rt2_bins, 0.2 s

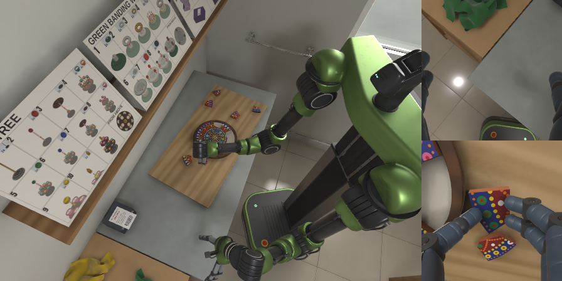R 517 -278 74, 0 1 -100, 29 96 1, 25, tips 0 -20 145, 12 22 147, -12 22 147. L 575 260 315, 57 4 -82, 7 -100 0, 126, tips 0 75 145, 12 -74 147, -12 -74 147. Base. Camera 579 374 1357, -8 -51 -86, -99 15 0

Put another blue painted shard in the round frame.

0 111 95 128 128 128 118 235 128 128 128 128 128 128 128 128 128 128 128 128 128 128 128 0 128 128 128 128 128 128 128 128 128 128 128 128
